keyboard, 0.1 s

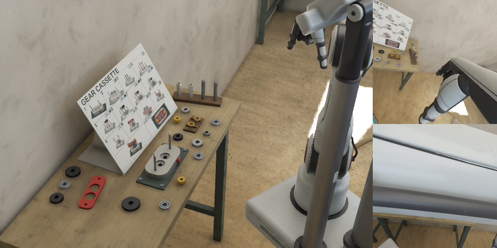R 403 927 1567, 0 100 0, -57 0 82, 97, tips 21 -16 175, 22 143 178, 9 62 105, -14 57 94, -30 55 85. Base. Camera 1246, 0 62 79, 100 1 0

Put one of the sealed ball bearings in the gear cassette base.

> a7 f2 w1 x4 thumb 0 3 1 index 0 -6 2
